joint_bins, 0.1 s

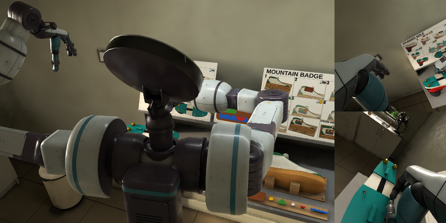R joints 87 16 -92 87 80 -47 -3, 649 218 211, 1 0 -100, 26 97 0, 7, tips 25 39 133, 26 76 136, 9 56 88. L joints -3 90 57 114 93 -97 24, 454 521 681, 0 0 -100, -100 0 0, 119, tips 21 14 152, 30 -130 154, 6 -130 154. Torso joints 558. Base. Camera -634 -244 1216, 79 26 -56, 24 -96 -10

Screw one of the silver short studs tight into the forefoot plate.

128 128 128 128 128 128 128 19 123 128 128 132 127 128 128 128 128 128 128 128 128 128 128 128 255 128 128 128 128 128 128 128 128 128 128 128 128 128
